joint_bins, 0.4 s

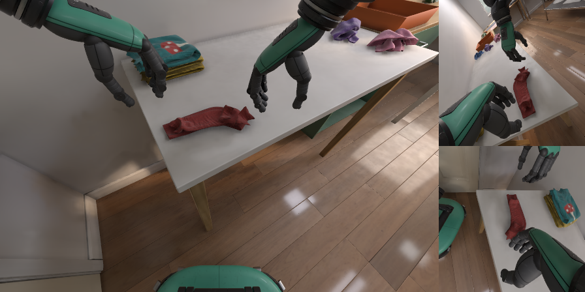R joints 121 48 -80 107 104 -88 -8, 503 -121 884, -12 -32 -94, 33 88 -34, 50, tips 15 14 124, 21 79 126, 4 79 125, -13 80 122, -28 82 109. L joints 81 50 -29 121 89 -94 4, 488 137 918, 0 -1 -100, -55 83 -1, 37, tips 15 -21 125, 21 -72 125, 4 -73 125, -12 -73 122, -28 -75 109. Torso joints 82. Base. Head 0 32. Camera 244 0 1089, 60 0 -80, 0 -100 0

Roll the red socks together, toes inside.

119 142 120 141 122 149 123 133 128 128 128 128 128 128 128 128 128 128 128 128 128 128 128 128 128 128 128 128 128 128 98 128 128 128 128 128 128 128 128 128 128 128 128 128 128 128 128 128 128 128 128 128
